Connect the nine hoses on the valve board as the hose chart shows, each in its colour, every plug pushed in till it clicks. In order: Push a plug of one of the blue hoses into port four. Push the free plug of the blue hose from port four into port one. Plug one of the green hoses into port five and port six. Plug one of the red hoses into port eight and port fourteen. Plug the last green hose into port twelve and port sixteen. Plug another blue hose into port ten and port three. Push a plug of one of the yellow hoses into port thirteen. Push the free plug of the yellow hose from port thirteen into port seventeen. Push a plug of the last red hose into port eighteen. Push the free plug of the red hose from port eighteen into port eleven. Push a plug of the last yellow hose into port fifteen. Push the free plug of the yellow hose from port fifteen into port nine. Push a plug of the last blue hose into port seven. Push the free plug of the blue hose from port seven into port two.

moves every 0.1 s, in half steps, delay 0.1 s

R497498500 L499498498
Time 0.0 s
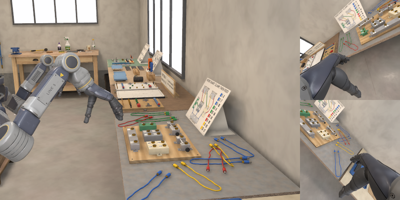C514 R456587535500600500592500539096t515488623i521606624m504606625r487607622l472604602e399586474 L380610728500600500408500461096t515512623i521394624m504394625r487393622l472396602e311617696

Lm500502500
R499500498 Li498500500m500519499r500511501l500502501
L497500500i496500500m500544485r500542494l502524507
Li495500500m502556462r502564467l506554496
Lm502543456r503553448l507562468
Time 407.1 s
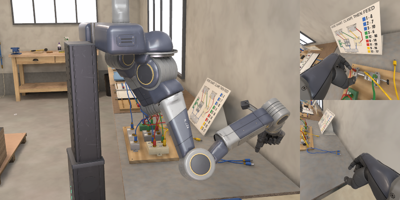C514 R601615537483596524559490580014t515527624i515567625m506544574r490541566l478539560e535602469 L527613709505600496435500424014t515474624i515433625m506457574r490460566l478461559e502600627

R548468599469482458500 L502394466503528498500
R548470596470482455500 L510404453505536496500
R543472590472482456500 L520418443505540496500
R534476570481484464500 L524448445503534498500
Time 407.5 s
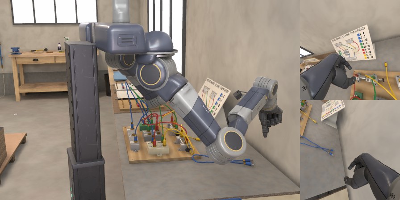C514 R614608557513599498545496589014t515527624i515567625m506544574r490541566l478539560e556589477 L528590702506600498421504439014t515474624i515433625m506457574r490460566l478461559e506592635

R524484547487488475500 L525476452503528498500
R520488535490492480500 L522488456503526498500
R516490533491492482500e522476523 L525490457502526496500e469518508
R516490533493492483500 L536506441502536496500e446534505
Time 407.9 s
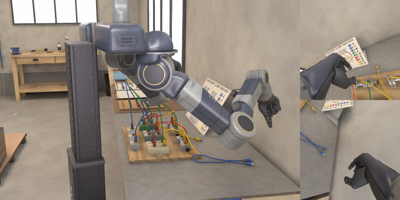C514 R621604570534593488535499594014t515527624i515567625m506544574r490541566l478539560e564582485 L534582691507600500409507459014t515474624i515433625m506457574r490460566l478461559e508591635

R514490529495494486500 L548526423504546495500e467536479
R509494518497498492500 L554532418504550492500
L555530423502546493500
R500498497 L541520438501534494500
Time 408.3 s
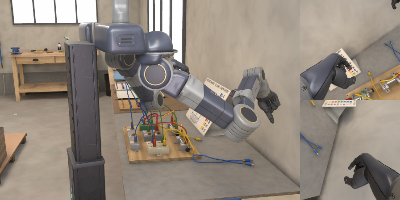C514 R625602576543589486531500595014t515527624i515567625m506544574r490541566l478539560e568578490 L544587677511599500401511490014t515474624i515433625m506457574r490460566l478461559e501598632

L525510457501522494500
L511504477500510497500
hold
hold
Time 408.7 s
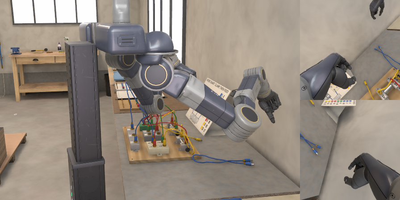C514 R625602576543589486531500595014t515527624i515567625m506544574r490541566l478539560e568578490 L551590667514599499401514509014t515474624i515433625m506457574r490460566l478461559e501600627

hold
hold
B499505506
L499498498 B498516518
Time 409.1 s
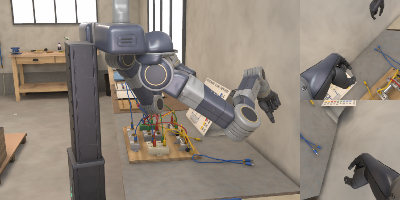C514 R625602576543589486531500595014t515527624i515567625m506544574r490541566l478539560e568578490 L551590667514599499401514509014t515474624i515433625m506457574r490460566l478461559e501600627

B496529533
R489496513 B494540546
B492548555
B490554561
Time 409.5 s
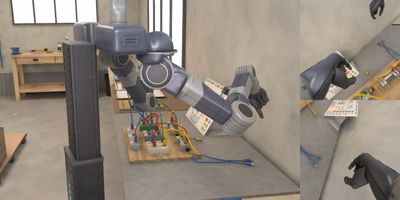C514 R616602599544589490522499597014t515527624i515567625m506544574r490541566l478539560e567578510 L534589683513599501401513500014t515474624i515433625m506457574r490460566l478461559e487600640

B489556564
B490554564
B491550559
B492543550
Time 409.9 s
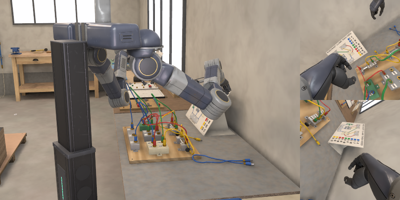C514 R587602650546589498503500600014t515527624i515567625m506544574r490541566l478539560e557578550 L491590716514599503403514480014t515474624i515433625m506457574r490460566l478461559e455600663

B494533539
B497521526
B499509511
hold
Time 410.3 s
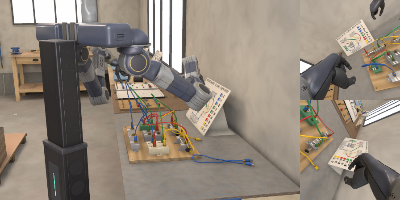C514 R564601677546589504490501600014t515527624i515567625m506544574r490541566l478539560e548578574 L460590731514599504406514468014t515474624i515433625m506457574r490460566l478461559e432600674

hold
hold
hold
hold
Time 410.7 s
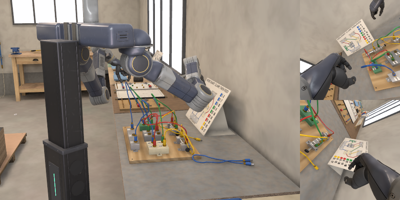C514 R566602676545589504490500600014t515527624i515567625m506544574r490541566l478539560e548578575 L462590729513599505406514468014t515474624i515433625m506457574r490460566l478461559e431600674

hold
hold
hold
hold
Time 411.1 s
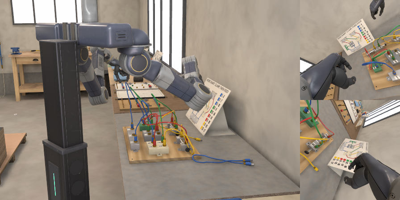C514 R564602677545589504490500600014t515527624i515567625m506544574r490541566l478539560e547578575 L460590730513599504406514468014t515474624i515433625m506457574r490460566l478461559e431600674

R499514498 L499514498
R496532501 L496536501
R495558504500500497500 L492564503
R495580504 L494584505
